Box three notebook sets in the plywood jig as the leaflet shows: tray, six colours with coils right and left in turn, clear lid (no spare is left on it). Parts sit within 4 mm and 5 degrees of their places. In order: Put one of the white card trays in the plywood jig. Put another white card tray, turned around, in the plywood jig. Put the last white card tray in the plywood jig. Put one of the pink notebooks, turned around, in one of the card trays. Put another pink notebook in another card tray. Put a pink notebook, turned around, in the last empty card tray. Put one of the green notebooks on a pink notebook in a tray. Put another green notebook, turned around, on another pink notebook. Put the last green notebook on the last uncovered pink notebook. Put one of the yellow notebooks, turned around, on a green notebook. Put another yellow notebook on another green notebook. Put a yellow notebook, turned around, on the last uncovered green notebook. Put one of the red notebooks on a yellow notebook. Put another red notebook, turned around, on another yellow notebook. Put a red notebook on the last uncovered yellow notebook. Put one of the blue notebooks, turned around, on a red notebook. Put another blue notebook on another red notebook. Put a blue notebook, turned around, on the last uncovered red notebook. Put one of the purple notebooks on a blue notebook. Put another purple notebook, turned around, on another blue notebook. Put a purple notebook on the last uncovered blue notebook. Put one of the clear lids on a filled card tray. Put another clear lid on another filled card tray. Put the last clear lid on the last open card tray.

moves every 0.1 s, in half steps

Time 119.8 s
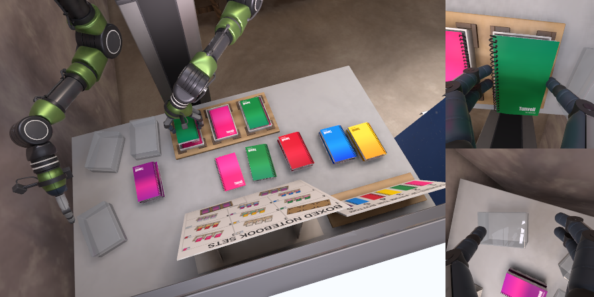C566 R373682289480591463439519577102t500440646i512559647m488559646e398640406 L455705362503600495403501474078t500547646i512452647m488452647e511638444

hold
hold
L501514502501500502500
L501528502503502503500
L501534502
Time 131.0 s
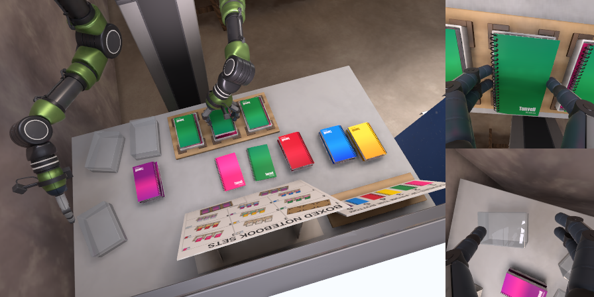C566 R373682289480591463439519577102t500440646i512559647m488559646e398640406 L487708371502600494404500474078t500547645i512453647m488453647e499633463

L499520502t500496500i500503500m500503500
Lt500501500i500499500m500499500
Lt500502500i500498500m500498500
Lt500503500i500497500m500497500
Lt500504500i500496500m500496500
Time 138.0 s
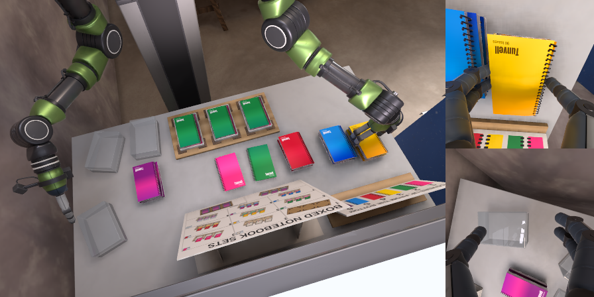C566 R373682289480591463439519577102t500440646i512559647m488559646e398640406 L617710350500600500596500528078t500548645i512453647m488453647e535630398

L470432504497478503500
L440446507494458505500
L412462510492438506500
L387482515490420505500
L372494517488410505500
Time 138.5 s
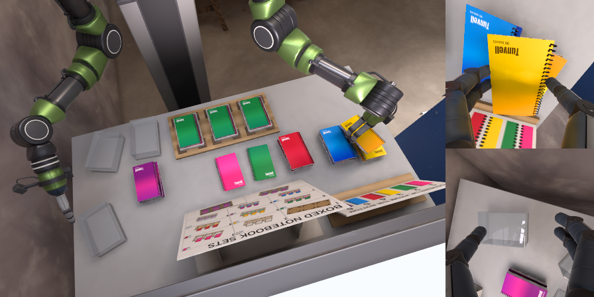C566 R373682289480591463439519577102t500440646i512559647m488559646e398640406 L605699351498600495583504556078t500548645i512453647m488453647e527634402

L363502519488408505500
L360504517486410504500
L358504517482412503500
L358504517480416503500
L356502514474416503500
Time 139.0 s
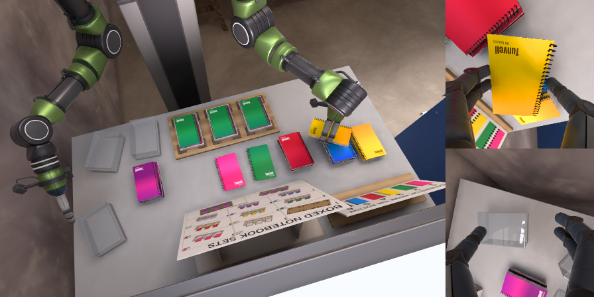C566 R373682289480591463439519577102t500440646i512559647m488559646e398640406 L577700353504599483535514593078t500548645i512453647m488453647e513639412

L357500512468416503500
L357496512465412506500
L358492515464410508500
L361488518469408514500
L362488522474408517500
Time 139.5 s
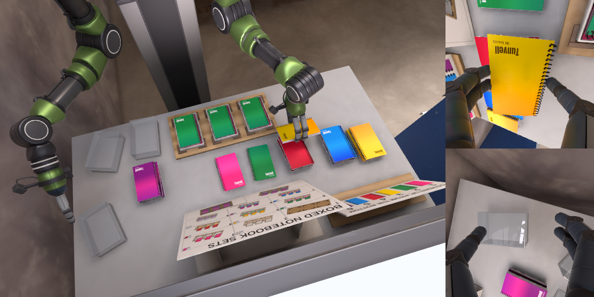C566 R373682289480591463439519577102t500440646i512559647m488559646e398640406 L549699355517593467476536590078t500548645i512453647m488453647e498641430

L363488527484410525500
L362492531494412529500
L363494535505414533500
L364498537511414532500
L365498540518414532500
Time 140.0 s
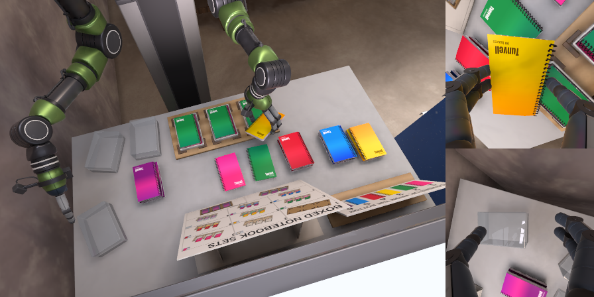C566 R373682289480591463439519577102t500440646i512559647m488559646e398640406 L524697359520594473428533561078t500548645i512453647m488453647e494638445

L369498541518410532500
L371498542518408532500
L378500541516406530500
L389508537514412529500
L406520529511422526500
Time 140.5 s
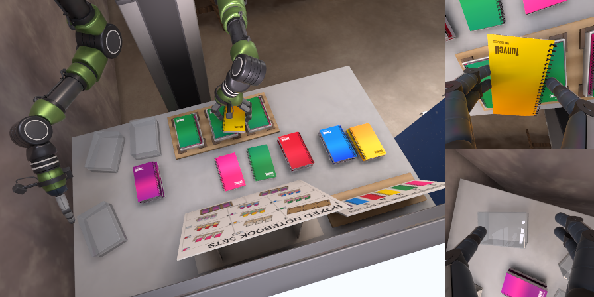C566 R373682289480591463439519577102t500440646i512559647m488559646e398640406 L496697368510599496401510501078t500548645i512453647m488453647e497636455

L434536520508442521500
L458546515504462516500
L479536506
hold
L497508503499496502500
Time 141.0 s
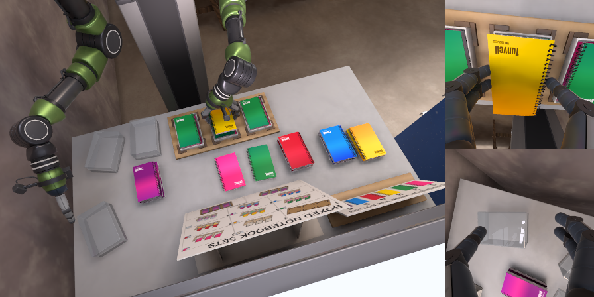C566 R373682289480591463439519577102t500440646i512559647m488559646e398640406 L487704371500600501403501475078t500548645i512453647m488453647e499634459

hold
hold
hold
L502514501
L504528501
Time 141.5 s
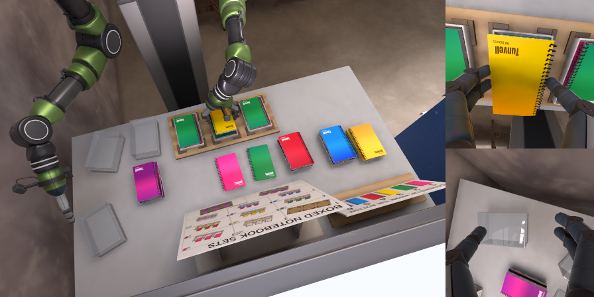C566 R373682289480591463439519577102t500440646i512559647m488559646e398640406 L487705371500600501403500474078t500548645i512453647m488453647e499634459

L504532501
L501530502t500489500i500509500m500509500
Lt500496500i500503500m500503500
L499510502t500501500i500499500m500499500
Lt500502500i500498500m500498500
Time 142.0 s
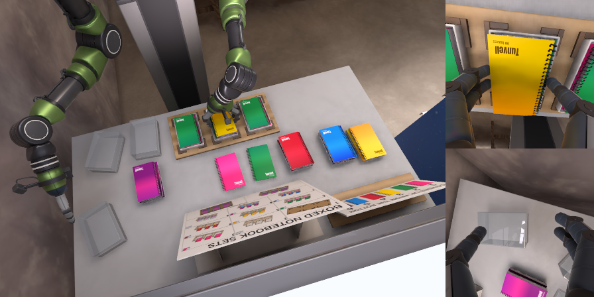C566 R373682289480591463439519577102t500440646i512559647m488559646e398640406 L487710371500600501403500474081t500549645i512451647m488451647e498635458

Lt500503500i500497500m500497500
Lt500504500i500496500m500496500
Lt500506500i500495500m500495500
Lt500504500
Li500498500m500498500
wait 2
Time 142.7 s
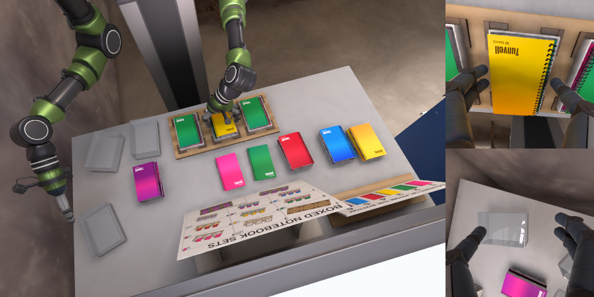C566 R373682289480591463439519577102t500440646i512559647m488559646e398640406 L487710371500600501403500474092t500555645i512446647m488446647e499635458

hold
L500474500
L504450501499504498500
L517432499496514493500
L534430497493528488500t500503500i500497500m500497500
L562444495490550478500
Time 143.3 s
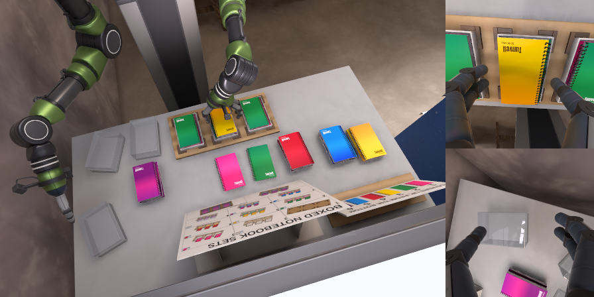C566 R373682289480591463439519577102t500440646i512559647m488559646e398640406 L490701370503600499402503480093t500556645i512446647m488446647e498634460

L586462492486570471500
L608478488485584466500
L622490483485592466500
L630494482487592465500
L637498481489590466500
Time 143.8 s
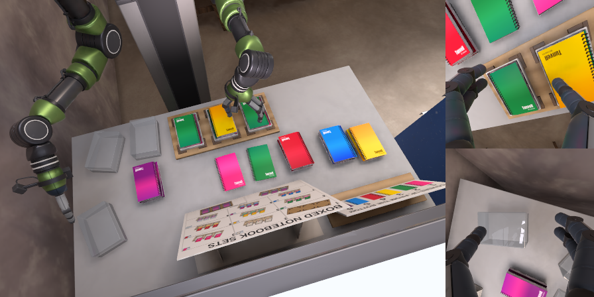C566 R373682289480591463439519577102t500440646i512559647m488559646e398640406 L511696367519596481409524533097t500558645i512444647m488443647e492636454

L639500480493588467500
L641502481497586468500
L642504479502586471500
L644506479508588473500
L645506480513590477500
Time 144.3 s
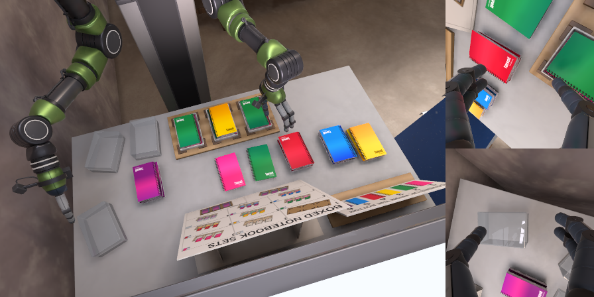C566 R373682289480591463439519577102t500440646i512559647m488559646e398640406 L539696362521591465450541577097t500558645i512444647m488443647e491639442

L645508482518592480500
L647506482522592483500
L648506485525592486500
L650504487526590489500
L650504487526590489500
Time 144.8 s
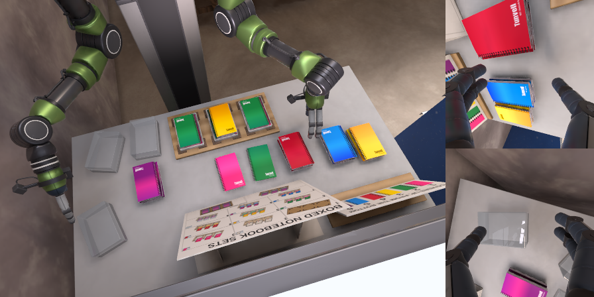C566 R373682288480591463439519577102t500440646i512559647m488559646e398640406 L568698359508594468511532594097t500558645i512443647m488443647e503641423

L648502485524592488500
L646500484524596488500
L642498483527600487500
L636498483527602487500
L628500483529598486500
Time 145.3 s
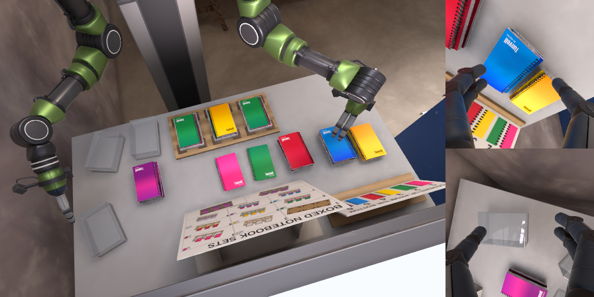C566 R373682289480591463439519577102t500440646i512559647m488559646e398640406 L597699356497598483570514570097t500558645i512443647m488443647e521637409

L615506485527592485500
L591516489522574488500
L565522492517554490500
L537520494510532493500
hold
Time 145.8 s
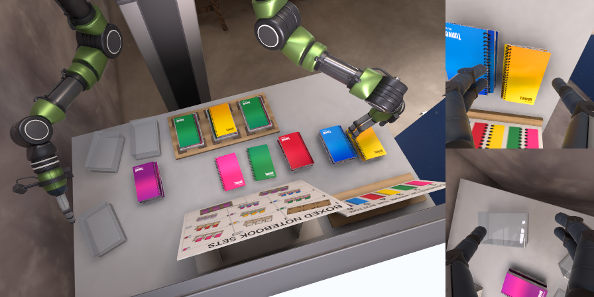C566 R373682289480591463439519577102t500440646i512559647m488559646e398640406 L615702354499600499595501530097t500558645i512443647m488443647e531632402

hold
hold
hold
L507512492498504499500
L511526482498506499500
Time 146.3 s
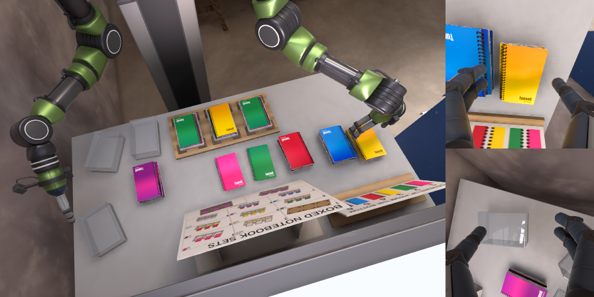C566 R373682289480591463439519577102t500440646i512559647m488559646e398640406 L615703353500600500596500528097t500558645i512443647m488443647e532632401

L514542479
L511550482500504500500
L507550492
L501540496
L500524500
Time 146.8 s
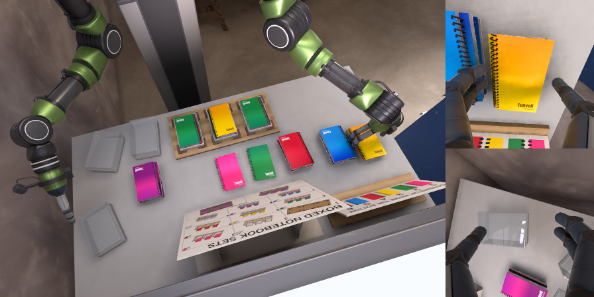C566 R373682288480591463439519577102t500440646i512559647m488559646e398640406 L618712350500600500597500525097t500558645i512443647m488443647e537629397

L498512501
hold
Lt500495500i500504500m500503500
Lt500488500i500511500m500511500
Lt500488500i500511500m500511500
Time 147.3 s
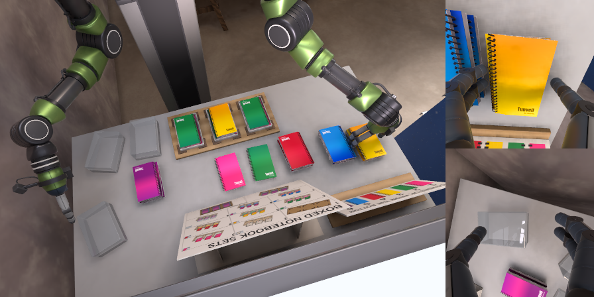C566 R373682289480591463439519577102t500440646i512559647m488559646e398640406 L618714350500600500597500525089t500553645i512447647m488447647e538628396

Lt500488500i500511500m500511500
Lt500499500i500499500m500500499
Lt500494500i500503500m500503500
Lt500489500i500507500m500508500
Lt500486499i500511500m500511500
Lm500511500
Lt500486499i500513500m500513500
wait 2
L498476501
L498452501
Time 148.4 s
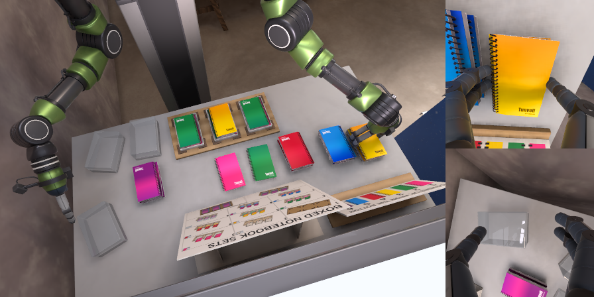C566 R373682289480591463439519577102t500440646i512559647m488559646e398640406 L618714350500600500597500525078t500547645i512452647m488452647e537628397

L493430502
L484418504501500498500
L464426510501498498500
L441442516501496498500
L412464524501494498500
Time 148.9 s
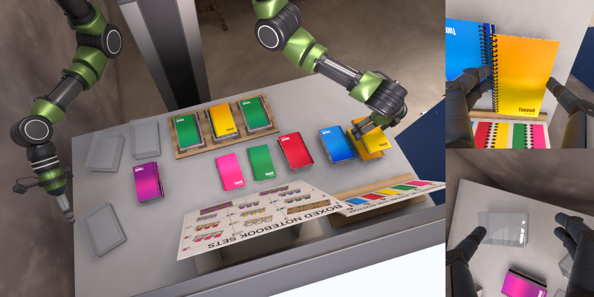C566 R373682289480591463439519577102t500440646i512559647m488559646e398640406 L615701351501600500597499525078t500547645i512452647m488452647e530633401

L389480530501494498500
L373490536502494501500
L366494538502494501500
L365494540502494501500
L365496542
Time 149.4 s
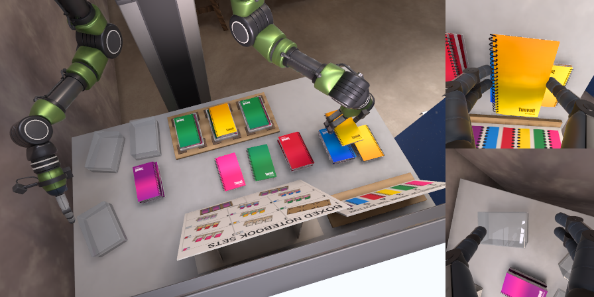C566 R373682289480591463439519577102t500440646i512559647m488559646e398640406 L592697357502600500596498529078t500547645i512452647m488452647e512639414

L367496542499496502500
L366496544
L368496545499498502500
L368496547500498500500
L369498549
